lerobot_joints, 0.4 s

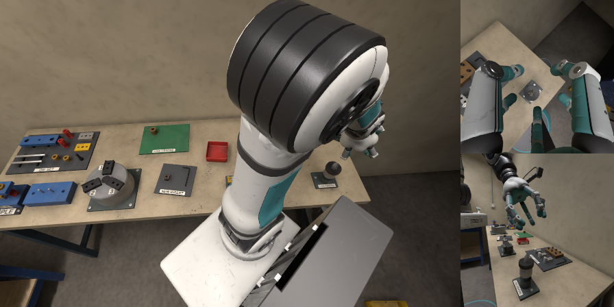R joints 97 -4 137 -1 11 134, -3 -478 276, -8 -58 -81, -65 65 -40, 81, tips 0 -49 146, 46 -15 146, 29 39 147, -28 39 147, -46 -15 146. Torso joints 767. Camera -10 135 842, 40 -40 -82, -71 -71 0
{"j1.pos": 97.3, "j2.pos": -3.8, "j3.pos": 137.1, "j4.pos": -1.2, "j5.pos": 11.3, "j6.pos": 134.4, "grip.pos": 51, "thumb_x.pos": 0.0, "thumb_y.pos": -48.9, "thumb_z.pos": 146.5, "index_x.pos": 46.4, "index_y.pos": -15.2, "index_z.pos": 146.4, "middle_x.pos": 28.9, "middle_y.pos": 39.0, "middle_z.pos": 147.0, "ring_x.pos": -28.3, "ring_y.pos": 39.5, "ring_z.pos": 146.7, "little_x.pos": -46.0, "little_y.pos": -15.0, "little_z.pos": 146.2, "t1.pos": 767.4}

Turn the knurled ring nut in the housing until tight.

{"done": true}
